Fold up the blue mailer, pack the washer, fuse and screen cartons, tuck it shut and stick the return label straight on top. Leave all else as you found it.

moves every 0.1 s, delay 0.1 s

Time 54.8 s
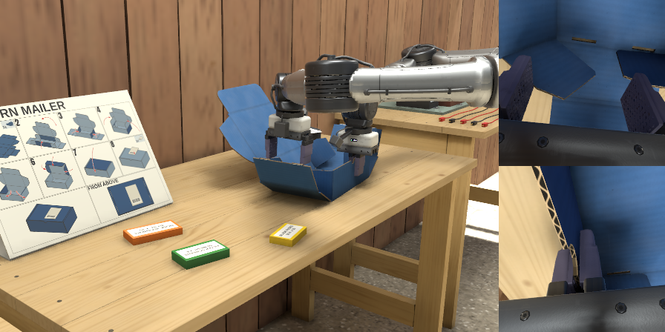C515 R569603613500600500416500554002e624536671 L524590598498600501582502443089e537532518

L520513488e499505491
L517515490499500497486
L511514493
L507513496
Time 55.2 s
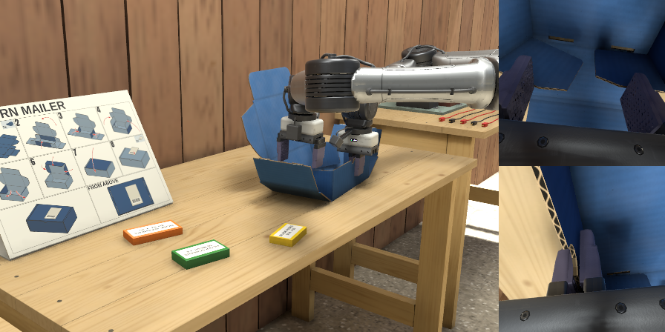C515 R569603613500600500416500554002e624536671 L531591595497600501582503444088e537532513

L506512498
L505511499
L504508501
L504507502
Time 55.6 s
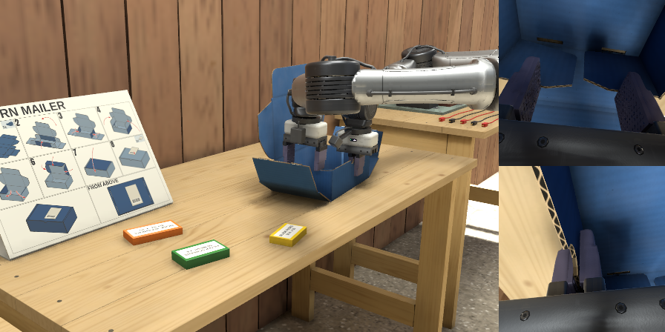C515 R569603613501600499416501554002e624536671 L533592594498600501583502444075e537533513

L505507503
hold
hold
hold
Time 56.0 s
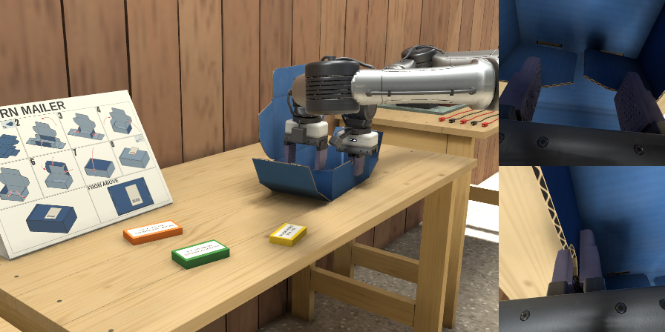C515 R569603613501600499416501554002e624536671 L533592595499600500583501444074e537533514

R501500500500500500500 L502507500
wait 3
R501500500500500500540
R501500500500500500540
R501500500500500500540
R501500500500500500540
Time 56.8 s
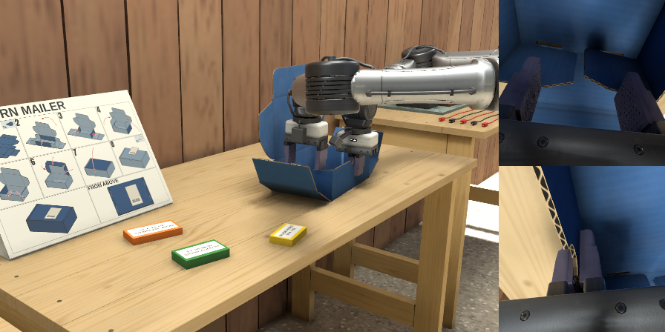C515 R569603613500600499416501554002e624536671 L533592595499600500583501444075e537533514

R501500500500500500540
R501500500500500500540
R501501500500500500540
R501501500500500500540
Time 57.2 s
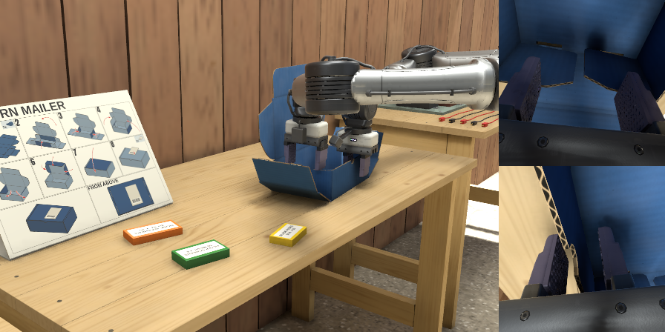C515 R569603613500600499416501554033e624536671 L533592595499600500583501444075e537533514

R501501501500500500534
R501500501
hold
hold
